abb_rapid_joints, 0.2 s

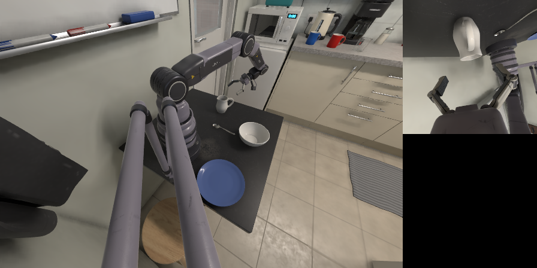R joints -27 76 54 18 107 15, 360 245 139, -85 -10 -52, 12 -99 -1, 92. Camera -1 -424 565, 16 65 -75, 97 -25 0
MoveAbsJ [-26.7,76.1,53.6,17.7,106.6,15.1], vmax, fine, tool0;
g_MoveTo 91.9;

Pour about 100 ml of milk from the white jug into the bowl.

MoveAbsJ [-26.6,76.1,53.5,17.6,106.6,15.1], vmax, fine, tool0;
